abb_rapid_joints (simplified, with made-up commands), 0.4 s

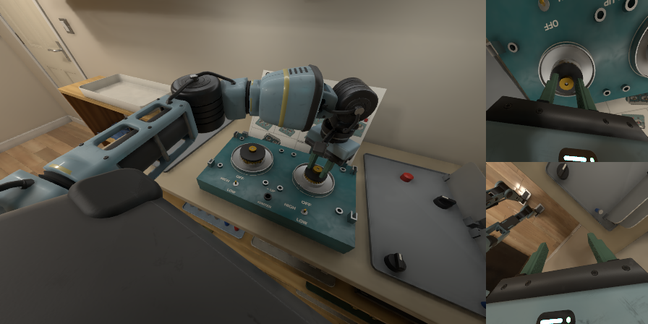R joints 120 71 -73 125 -73 108 -3, 366 -329 219, 0 1 -100, 87 -50 -1, 76. L joints 116 13 -90 77 -87 91 40, 548 37 116, 0 0 -100, 39 92 0, 34. Torso joints 441. Base. Head 34 46. Camera 161 45 474, 58 38 -72, 55 -83 0
T_ROB_R: MoveAbsJ [120.3,71.2,-72.8,125.1,-72.7,107.9,-3.0], v10, fine, tool0;
T_ROB_R: g_MoveTo 76.5;
T_ROB_L: MoveAbsJ [115.7,13.3,-89.7,76.5,-87.1,91.5,40.1], v10, fine, tool0;
T_ROB_L: g_MoveTo 33.7;
Set_torso [440.9];
Set_base [0.0,0.0,0.0];
Set_head [33.6,46.0];

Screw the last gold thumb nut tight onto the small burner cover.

T_ROB_R: MoveAbsJ [120.5,71.2,-72.6,125.1,-72.6,108.1,-3.0], v10, fine, tool0;
T_ROB_L: MoveAbsJ [117.1,13.4,-91.3,76.9,-85.9,90.3,92.8], v20, fine, tool0;
Set_torso [439.9];
Set_base [0.1,-0.1,0.0];
